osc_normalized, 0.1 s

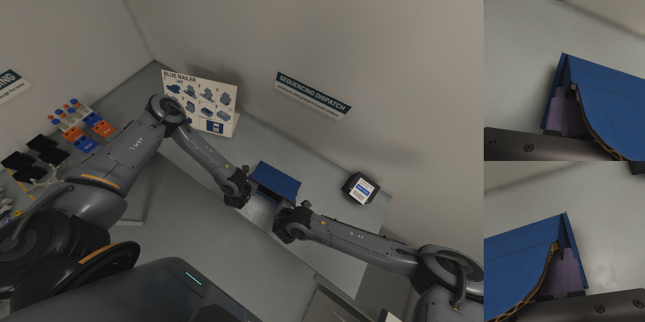R 431 -96 929, 72 0 -70, -9 -99 -9, 2. L 433 103 931, 72 0 -70, 8 -99 9, 2. Base. Camera 209 30 1665, 33 20 -92, 53 -85 0

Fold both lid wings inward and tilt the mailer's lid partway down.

[0.000, -0.001, -0.012, 0.001, -0.039, -0.001, 0.93, -0.002, -0.001, -0.012, 0.001, -0.040, -0.011, 0.93, 0.000, 0.000, 0.000]
